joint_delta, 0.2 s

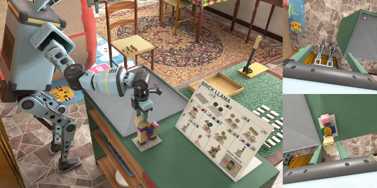R joints -29 86 65 51 80 -97 -43, 268 -818 185, 1 -1 -100, 0 -100 1, 43. L joints 133 10 -69 85 108 -115 82, 431 16 417, 0 0 -100, 0 -100 0, 110. Torso joints 432. Base. Camera -221 -1572 1036, 43 66 -62, 84 -54 0

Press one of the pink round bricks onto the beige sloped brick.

R505503506497494491498500 L499500500500500500500500 B500500500
